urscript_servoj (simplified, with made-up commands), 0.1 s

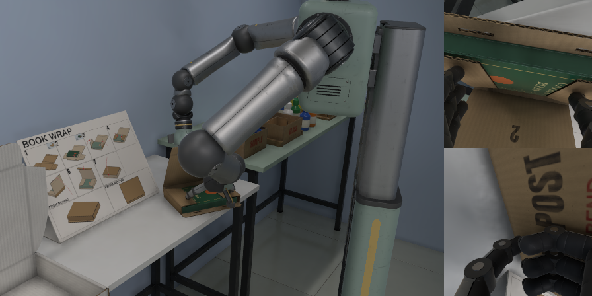R joints 78 35 -110 85 -56 12 17, 489 -153 71, -19 29 -94, -50 79 35, 0, tips 0 1 145, 23 11 108, 0 11 108, -23 11 108. L joints 47 33 -112 110 13 -37 -27, 389 -68 52, 43 -62 -65, 75 65 -12, 120, tips 0 69 145, 23 -67 147, 0 -68 147, -23 -68 147. Torso joints 818. Base. Camera 43 1305 704, 21 -92 -34, -97 -23 4
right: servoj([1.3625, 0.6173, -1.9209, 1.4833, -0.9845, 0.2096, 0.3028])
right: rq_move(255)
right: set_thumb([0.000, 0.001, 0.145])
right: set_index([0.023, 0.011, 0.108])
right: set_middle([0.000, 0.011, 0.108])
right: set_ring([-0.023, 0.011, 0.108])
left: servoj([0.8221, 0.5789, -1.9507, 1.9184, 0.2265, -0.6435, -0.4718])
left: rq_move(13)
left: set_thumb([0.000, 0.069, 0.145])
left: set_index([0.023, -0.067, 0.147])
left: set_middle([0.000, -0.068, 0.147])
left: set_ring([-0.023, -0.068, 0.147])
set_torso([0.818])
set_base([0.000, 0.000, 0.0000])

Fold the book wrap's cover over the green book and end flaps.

right: servoj([1.3423, 0.5355, -1.9623, 1.3389, -0.9721, 0.2190, 0.2008])
right: set_thumb([0.000, 0.000, 0.145])
right: set_index([0.023, 0.011, 0.109])
right: set_middle([0.000, 0.012, 0.109])
left: servoj([0.8169, 0.5722, -1.9560, 1.8965, 0.2238, -0.6356, -0.4741])
left: rq_move(43)
left: set_thumb([0.000, 0.063, 0.146])
left: set_index([0.023, -0.056, 0.149])
set_base([0.000, 0.000, 0.0001])
